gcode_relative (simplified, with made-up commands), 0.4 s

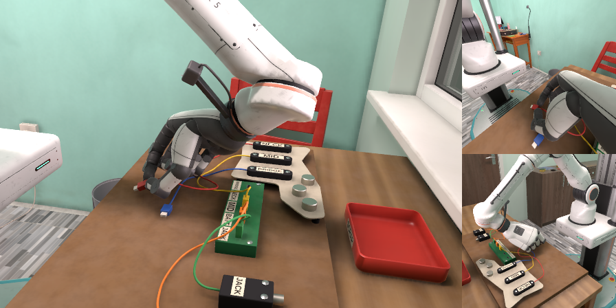R 437 26 794, -52 -27 -81, -46 89 0, 0, tips 24 51 155, 26 80 156, 9 62 91, -14 58 81, -31 59 74. Base. Camera 645 -515 1106, -12 91 -40, 99 15 6

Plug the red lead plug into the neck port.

G91 G1 X20.6 Y1.8 Z25.2 A7.2 B-12.6 C-5.9 S0.3
M100 (middle) 0.0 0.9 -1.0
M100 (ring) 0.4 2.2 -2.6
